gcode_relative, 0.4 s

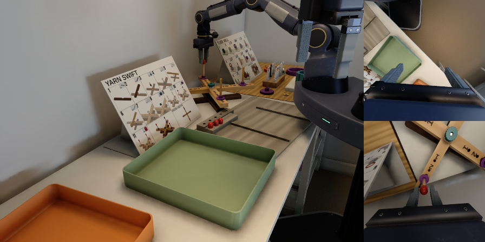R 400 -709 173, 0 0 -100, 83 56 0, 28. L 419 324 405, 0 0 -100, 0 100 0, 110. Base. Camera 749 803 540, -13 -90 -42, -99 16 -3

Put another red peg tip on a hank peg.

T1 G91 G1 X3.7 Y49.0 Z53.5 A0.1 B-0.2 C6.5 S32.0
T2 G91 G1 X-0.3 Y-0.3 Z0.2
